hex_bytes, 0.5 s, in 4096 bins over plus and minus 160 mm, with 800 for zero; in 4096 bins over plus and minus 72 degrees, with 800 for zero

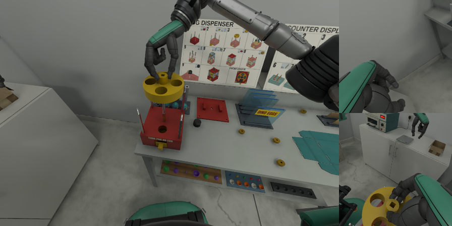R -17 193 321, 5 90 -43, -99 1 -11, 19, tips 15 30 124, 23 64 126, 5 63 126, -10 43 56, -22 42 51. L -481 206 269, 0 100 0, -15 0 -99, 13, tips 15 -27 124, 15 -67 126, 6 -43 74, -10 -40 66, -21 -39 60. Base. Head -6 41. Camera 1294, 1 75 66, 100 -1 0

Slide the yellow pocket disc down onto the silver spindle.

7E68088427ED7FF807F62800800800800800800800800800800800800800800800800800800800800800DC1800800800800800800800800800800800800800800800800800800800800
